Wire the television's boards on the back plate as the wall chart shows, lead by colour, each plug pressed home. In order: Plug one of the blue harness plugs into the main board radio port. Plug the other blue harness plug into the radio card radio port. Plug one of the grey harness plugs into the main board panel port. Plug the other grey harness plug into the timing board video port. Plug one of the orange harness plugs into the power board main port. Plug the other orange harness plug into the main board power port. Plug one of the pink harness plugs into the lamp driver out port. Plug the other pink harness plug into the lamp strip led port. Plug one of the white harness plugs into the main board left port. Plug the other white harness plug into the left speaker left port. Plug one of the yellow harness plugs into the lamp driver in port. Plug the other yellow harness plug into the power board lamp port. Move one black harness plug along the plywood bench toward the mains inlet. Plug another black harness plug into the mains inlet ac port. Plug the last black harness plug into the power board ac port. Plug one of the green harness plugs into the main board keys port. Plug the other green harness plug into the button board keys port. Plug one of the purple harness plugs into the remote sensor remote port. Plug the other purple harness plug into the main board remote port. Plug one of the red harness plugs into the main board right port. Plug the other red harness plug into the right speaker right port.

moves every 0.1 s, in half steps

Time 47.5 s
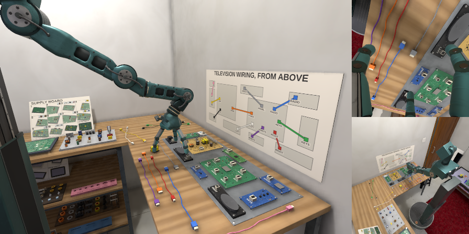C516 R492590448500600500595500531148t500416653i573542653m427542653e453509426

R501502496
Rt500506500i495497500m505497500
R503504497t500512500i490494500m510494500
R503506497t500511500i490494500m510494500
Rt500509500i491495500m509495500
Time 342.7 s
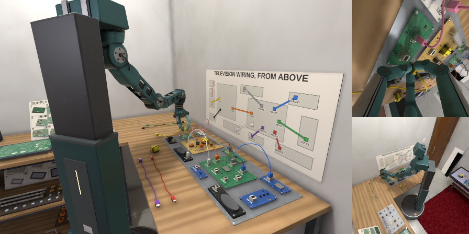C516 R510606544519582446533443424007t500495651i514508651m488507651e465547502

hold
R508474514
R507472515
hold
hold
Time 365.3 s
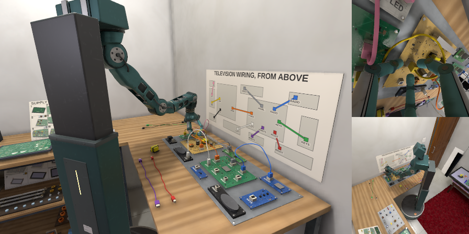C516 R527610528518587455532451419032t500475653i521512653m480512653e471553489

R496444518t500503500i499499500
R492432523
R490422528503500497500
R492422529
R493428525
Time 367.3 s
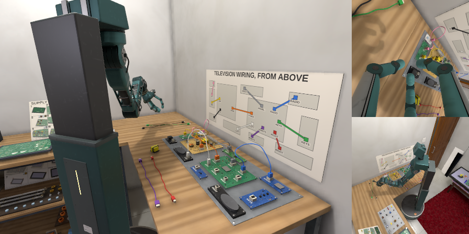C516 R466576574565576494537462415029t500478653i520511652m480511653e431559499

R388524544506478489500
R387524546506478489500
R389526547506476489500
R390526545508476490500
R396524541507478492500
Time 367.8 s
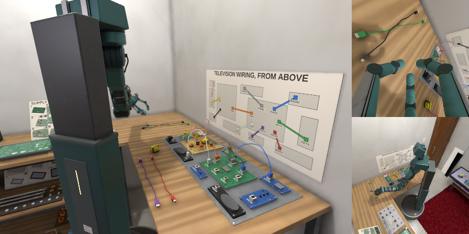C516 R438583587572569512549461422029t500478653i520511652m480511653e417557500

R409522535505480491500
R424518528505482493500
R444514520504486495500
R461510513503490497500
R479506505
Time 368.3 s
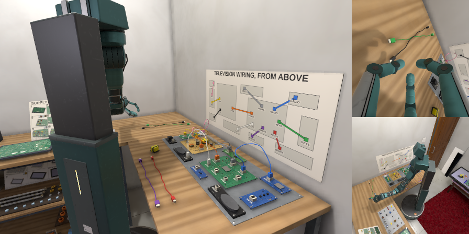C516 R420587595573564524557461428029t500478653i520511652m480511653e409554502

R492502497
hold
hold
hold
hold
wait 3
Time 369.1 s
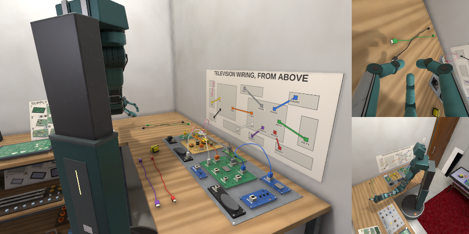C516 R419587595573564524558461428029t500478653i520511652m480511653e409553502

R498506495
R498518495e505494527
R498534495e505512527
R499546496e506524530
R499554497e507524528
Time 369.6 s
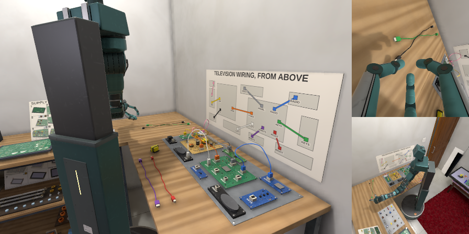C516 R419595595573564524558461428029t500478653i520511652m480511653e409559502

R499552497e504522529
R499546496e505522527
R499542496e505522527
R499540496e505522527
R497528497e504518529
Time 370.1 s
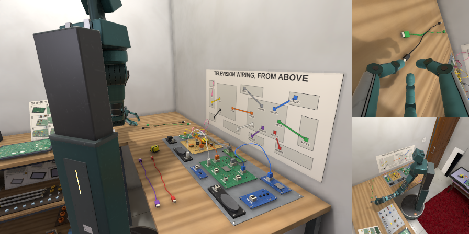C516 R419607595573564524558461428029t500478653i520511652m480511653e409571502

hold
hold
R499498496
hold
hold
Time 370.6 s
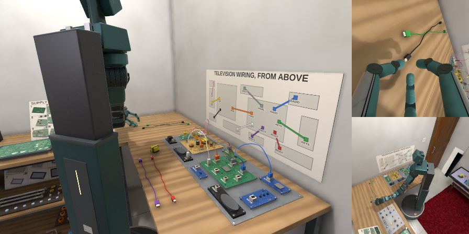C516 R419607595573564524558461428029t500478653i520511652m480511653e409574502

R510510502t500501500m501499500
R521520506t500505498i494497498m507496497
R533530508501500503500t500502500i498499500m503499500
R538532507t500504499i495497498m506497498
R536530507500498500500t500508497i490494495m510494495
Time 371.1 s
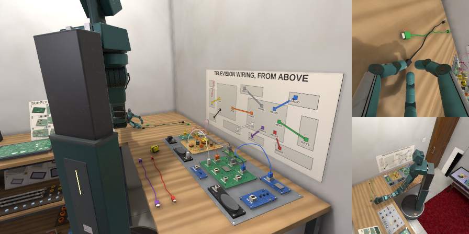C516 R426613597572564524558462428018t500482652i515509651m486508651e412574503

R526524503t500499501i501500501m499501501
R519518501t500497501
R513514500t500495502m492505504
Rm490505504
Rm489507505
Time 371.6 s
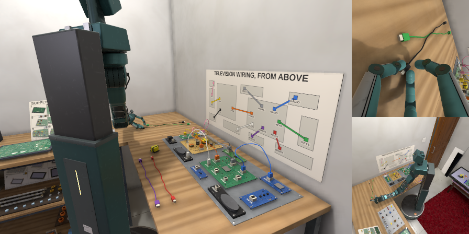C516 R430615598573564525558462428016t500481652i517510653m491505648e414574503

Rm487508507
Rm485508508
Rt500498500i501501500m483510508
R501512496m481511508
R502510494m480512508
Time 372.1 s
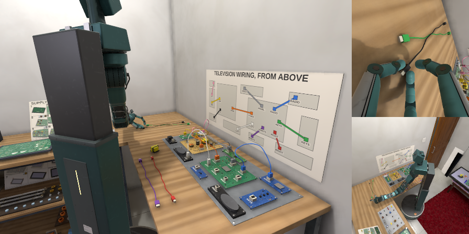C516 R430615599573564526559462428020t500479653i518510653m488507649e414574503

R502508494m479512508
R500508494m479512508
R494502493m490506503
R483488489m500500501
R471478485m503499499
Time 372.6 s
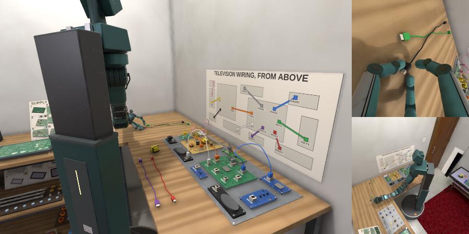C516 R428614598572564525558462429032t500479653i518510653m474515656e414575503

R465468485m506497498
R463466484m507496497
R465470485
R472478490
R480484491
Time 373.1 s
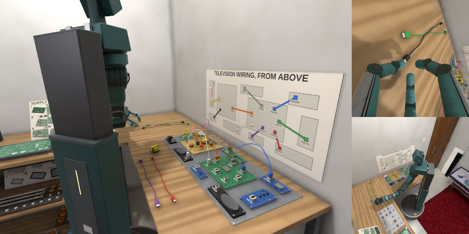C516 R420607595572564525559462428026t500479653i518510653m481511653e410574502

hold
R495496496
hold
hold
R505506498
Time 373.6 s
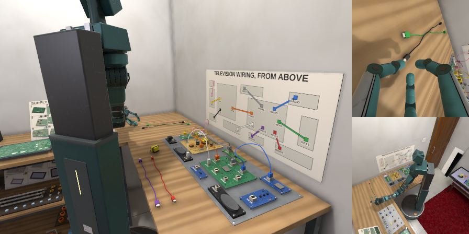C516 R419606595572564525558462428026t500479653i518510653m481511653e409574502

R511514500500498500500
R518520502
R519522505500496500500
R520522503500496500500
R518520502
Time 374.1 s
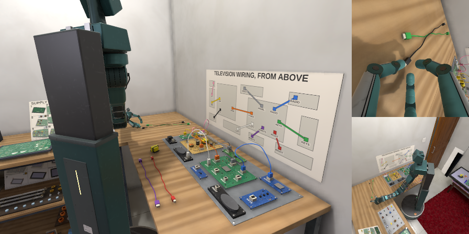C516 R424611597572565526560462430026t500479653i518510653m481511653e412575502

R512514502
R508510501500498500500
hold
R501502496
hold
hold
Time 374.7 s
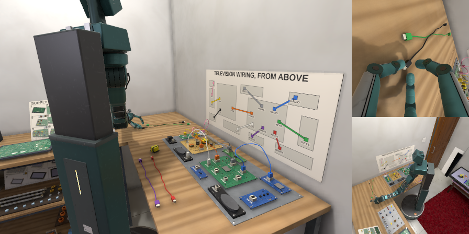C516 R426613598571565527561462430026t500479653i518510653m481511653e413575502

R503504499501498498500
R508510501
R515514501
R515514501
R513510500
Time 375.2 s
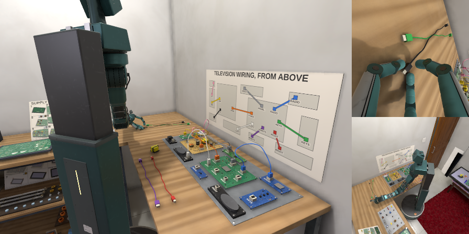C516 R429616599572564527561461431026t500479652i518510653m481511653e414575502

R507506498
R503504497
hold
Rm501500500
hold
Rt500501501i497498500m503498500
Rt500504501i495497500m505497500
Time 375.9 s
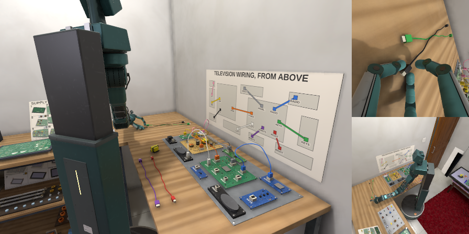C516 R430617599572564528561462431022t500481652i517510653m483510653e415575503

hold
Rt500505500i495497500m505497500
Rt500505500i495497500m505497500
Rt500501500i495497500m501500500
Rt500499500i495497500m500500499
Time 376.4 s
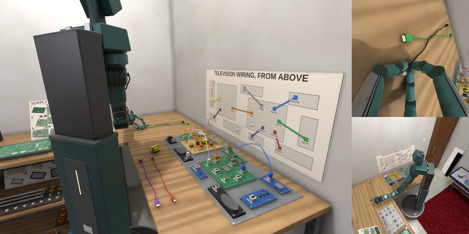C516 R430617599572564527561462431011t500485653i509505653m486508654e415575503

Ri495497500
Rt500502499i498499499m503498499
Rt500513494i487492490m516491491
Rt500523487i476486479m529484480
Rt500525484i475485477m531482475
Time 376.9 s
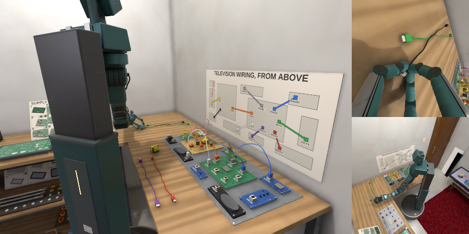C516 R430617599572564527561461431002t500487652i502501649m488507652e415575503

Rt500527482i475486477m533481472
Rt500528481m534480470
hold
Ri477487479m534480470
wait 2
Ri495497496
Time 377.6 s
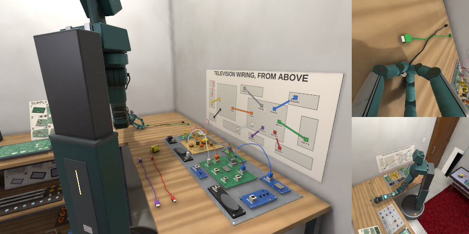C516 R430616599572564527561461431001t500488652i500500648m488507652e415575503

Ri505503502
Ri507504503
Ri507504503
hold
Ri498499500
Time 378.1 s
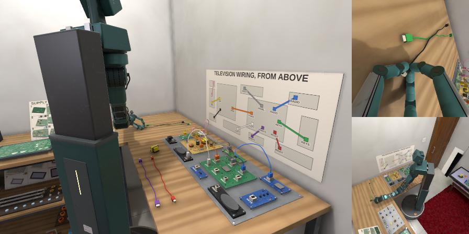C516 R430617599572564527561461431006t500488651i507504650m488507652e415575503

hold
hold
hold
R499488491
R500478483502498501500
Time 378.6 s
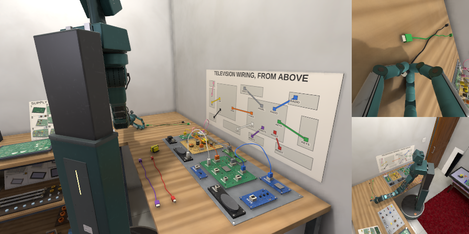C516 R430616599572564527561461431004t500488651i505503650m488507652e415575502

R500464472
R500454464
R500446453
R500448441
R501456428499498497500
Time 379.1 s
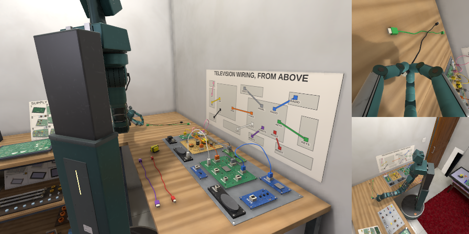C516 R431605589571565529562463431004t500488651i505503650m488507652e416581495

R502468420
R501482409
R502490401
R502498396499500497500
R502502396499498497500
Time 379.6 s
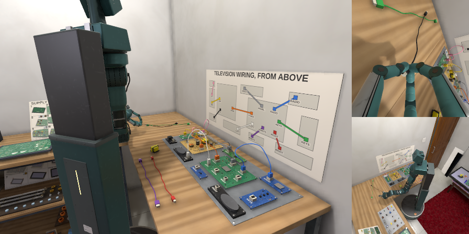C516 R432599566571564530563462432004t500488651i505503650m488507652e419589479

R501506398
R501510398500500500500
R501520404500500500500
R500532413
R500544425499500497500
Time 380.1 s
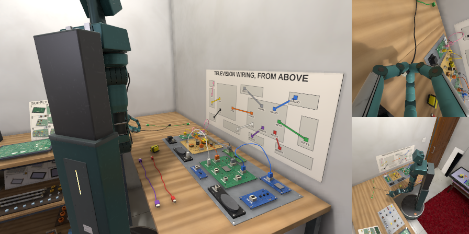C516 R433603542570564531564463433004t500488651i505503650m488507652e427594457

R498554435
R498556448498498499500
R495552460
R496540471
R495528479
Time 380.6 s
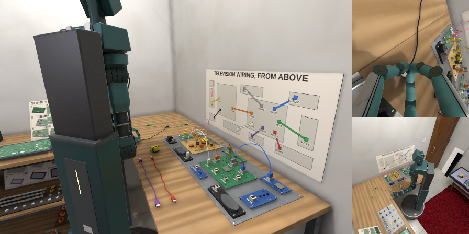C516 R434615530570564532565462434004t500488651i505503650m488507652e435593443

R496516488
hold
hold
hold
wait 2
R491502497
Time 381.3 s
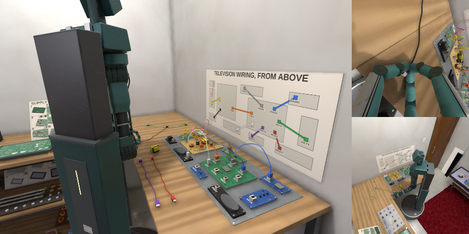C516 R434617529570564532565462434004t500488651i505503650m488507652e436593441

hold
hold
hold
Rt500515492i499499499m519489488
Rt500501500i499500500m501500500
Rt500499500i501501500m499500500
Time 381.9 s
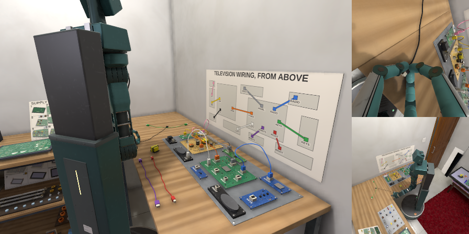C516 R433617529570564532565462434006t500487652i504503650m487508653e436593441

Rt500499499i502501500m499500499
Rt500498499i503502500m499500499
Rt500498499i503502500m499501499
Rt500491500i512507501m493504499
Rt500490501i512507502m493504500
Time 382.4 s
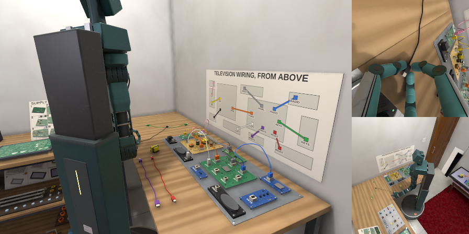C516 R433617529570564532565462434020t500480651i512507650m483510652e436593441

Rt500494501i510506502m495503500
Rm498501501
Rt500498501i503502501
R496504499
R496504499500498500500t500497502
hold
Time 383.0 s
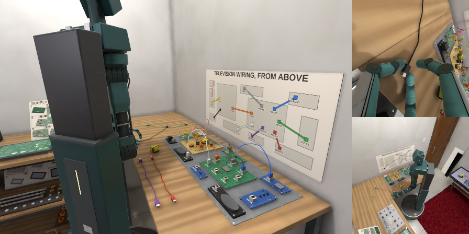C516 R433616529569564532565462434029t500478652i520512652m480512652e436593441

R497504497
R497502497t500496501
R493496495
R488490493
R476480489t500499500
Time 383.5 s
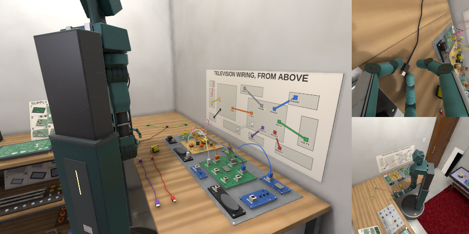C516 R432615529569564532566462435032t500474653i520512652m479512653e436593442

R468470484t500502500
R460462481
R458456480
R465452485
R478446496499500497500
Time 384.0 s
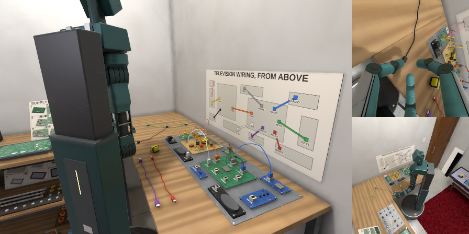C516 R424603526569564533566462435031t500476653i520512652m479512653e433594448

R497436514500498494500
R517424536499496491500
R534422557498492489500
R547430575498488489500
R557446583498482489500
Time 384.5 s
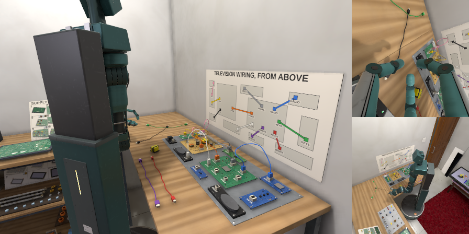C516 R433585540571560537567457440031t500476653i520512652m479512653e422593463

R566462586499476491500
R575478587501470496500
R578490588503466499500
R579500586502464501500
R579510586502462501500
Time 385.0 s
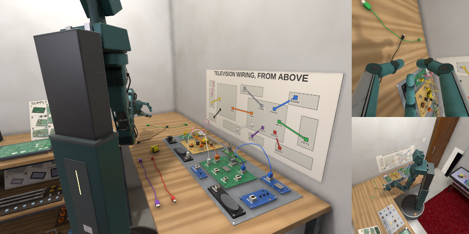C516 R452580563560558555580455461031t500476653i520512652m479512653e428590477

R578526584503460503500
R574544578502462505500
R565566566502464505500
R551588553501468504500
R537596539500474506500
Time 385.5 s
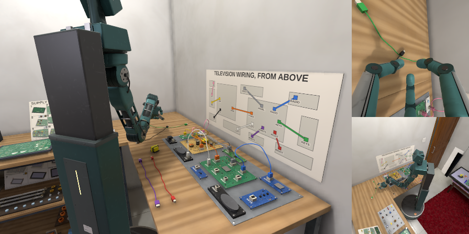C516 R469595582538559571590458487031t500476653i520512652m479512653e440588481

R524586528499482504500
R515568523499488502500
R509546522
R506526517
hold
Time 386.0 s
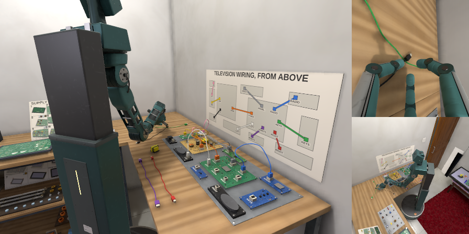C516 R473608589532560574591460494031t500476653i520512652m479512653e444587483

R496504499
hold
hold
R502506507t500502500i499500500m501499500
R508514520t500508497i492495497m509495496
